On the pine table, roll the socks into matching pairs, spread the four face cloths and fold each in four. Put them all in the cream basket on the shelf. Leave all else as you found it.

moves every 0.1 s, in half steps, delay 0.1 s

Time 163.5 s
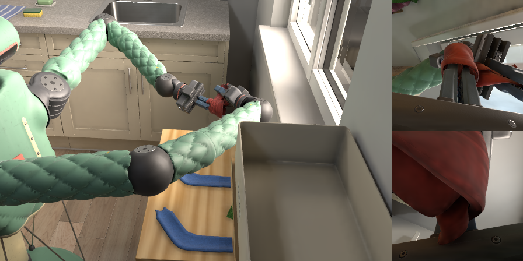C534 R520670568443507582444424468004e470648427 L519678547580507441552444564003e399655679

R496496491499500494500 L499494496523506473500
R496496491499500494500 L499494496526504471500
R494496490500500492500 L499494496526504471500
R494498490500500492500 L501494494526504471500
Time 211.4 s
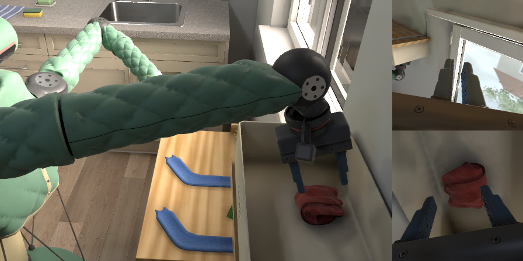C534 R554616381534594498406534505062e412584357 L509678544571495429570489571012e393660680

R482444506500500510500
R482442508500500510500
R484450506502500509500
R486462505502500509500
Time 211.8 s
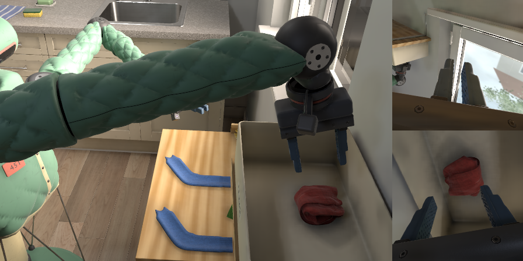C534 R551605382528596498404528505062e413581362 L509678544571495429570490571012e393660680

R492478500
hold
R497498497
hold
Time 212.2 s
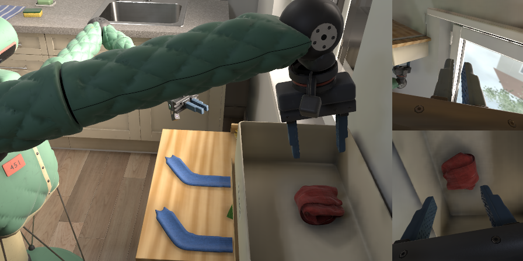C534 R550600383524597499403524505062e415580365 L509678544571495429570490571012e393660680

hold
R485492521497494503500 L499498494489500510500
R475490543497488505497 L498498489480500522503
R470486556499486506500 L499498487477498527500
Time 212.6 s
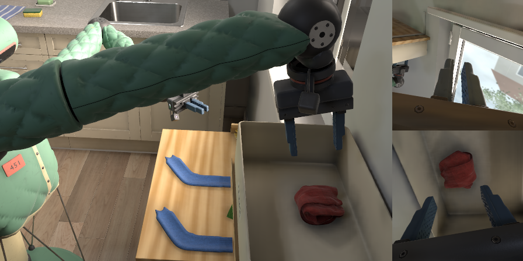C534 R548600386523597498403523502062e415580365 L510678543571495430570496571012e393660680

R468488556499486506500 L499498487477498527504
R468486554499488504500e505488524 L499498485477498527500
R470488555499490504500 L499498485477498527500
R470486555499490504500 L499500485477498527500
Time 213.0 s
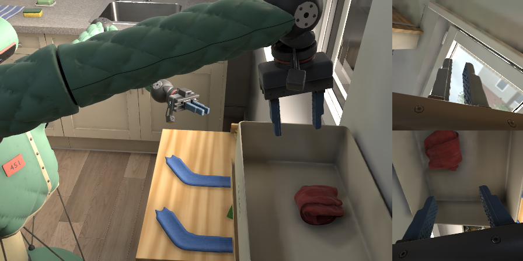C534 R542597399519598499402519492059e412575369 L510679541573498431567526570016e397660680

R470488555499490506500 L499498485477498527500
R469490552499488504500 L499498485476496529500
R468492554499488504500 L499498485476496529504
R467492552499490504500 L499498485477498527500
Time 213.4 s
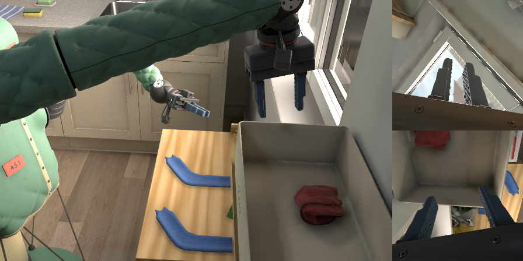C534 R537596409516599499402516485059e411573371 L510679538574502433559548566016e400661679

R468494554499488506497 L499500487477498527505
R468498554499486504497 L499500487477498527500
R466500554499484504500 L499500485479496528500
R465502551500482502500 L499498485479496528500
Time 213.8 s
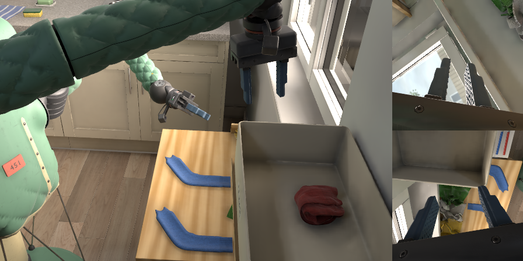C534 R531596421513599499404513476056e410571373 L511680536574505433546569556021e403661679

R465504551498482501500e504494515 L497498485478498530500
R465506551498484501500e504494517 L497500487479498528503
R464508553499484504500e508496516 L499500487479496528504
R465512551499484504500 L499500485478496530500
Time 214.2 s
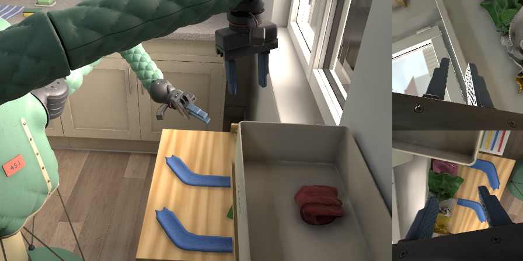C534 R523597434511599499408510463056e408569374 L511680533574511434526586544025e407662678

R467512550500482502497 L500500484478496530500
R465514549500482502497 L498500483478496530500
R463514549500482502500 L497498485479498528500
R465518549499482504500 L497498485478498530503
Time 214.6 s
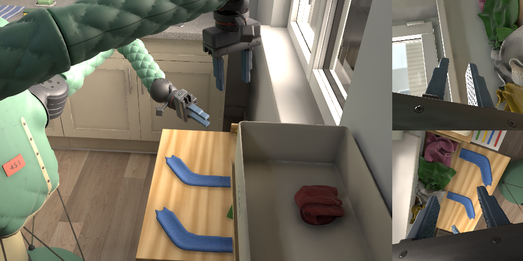C534 R517601444510600500413509451053e407568375 L511681530573516433506595529025e411664677

R468522546499480504500 L499500485480496530504
R474526539499478504500 L499500485480496530500
R478526530498478501500 L499500485481496528500
R482530522498478501500 L497500485481496528500
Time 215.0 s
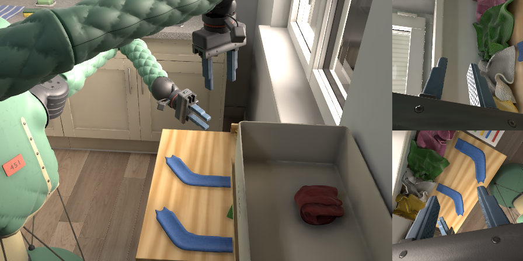C534 R512606452508600500420506440053e408568375 L511682527571521433486598516029e414665676

R486532517500478502497 L496500485480496530500
R491542510500480502500 L496502483482496531503
R497548505500480502500e524522495 L495504480482496531500
R499554504498480500500 L492506475484496531500
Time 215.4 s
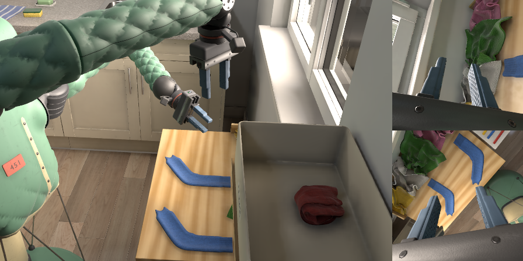C534 R510614456507600499430504428050e411571373 L511683524567527431465594503032e417666674

R497558503498480500500 L488510472486496534500
R495558503500482500500 L485512470488496534500
R496560501500484500500 L484514465488494534503
R498558500500486500500 L484514465490494533500
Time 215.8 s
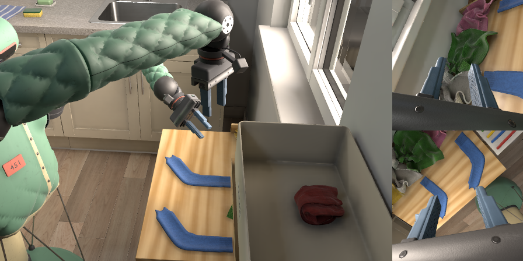C534 R511627457507600499441503419050e414575370 L509685519562536430443582492035e424669672

R498558501500484500497 L484516465491494535500e548514479
R498558501498486500500 L484516465491494535500e546514480
R496558501498486500500 L484514465491494535503e546514478
R496560499500486500500 L482516465493496535500e547516474
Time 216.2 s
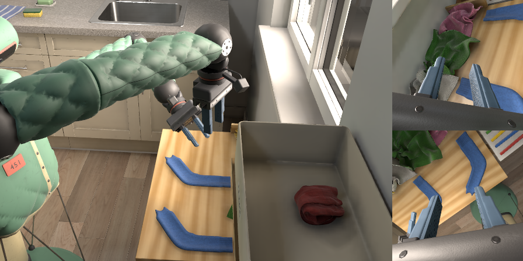C534 R511640457507600499450503413047e417580367 L506689511555546430425564483038e432672668

R498558500500486500500 L484514465496496534500
R496558499500486500500 L482516465496494534500
R496558501500484500500e525528500 L483516467495494536500
R496558501498484500500 L482514465497494536500
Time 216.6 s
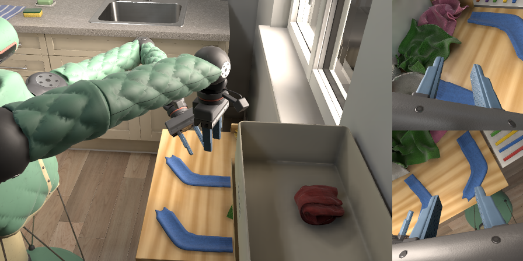C534 R511653457506600500459502409047e421586365 L503693504545556430412543478038e442674663

R498558500498486500500 L482514465498494534504
R499560498500488500500 L481516467500494535500
R499558496500488500500 L483516467502494535500
R498558493500490500500 L482514465502496535500e548508462
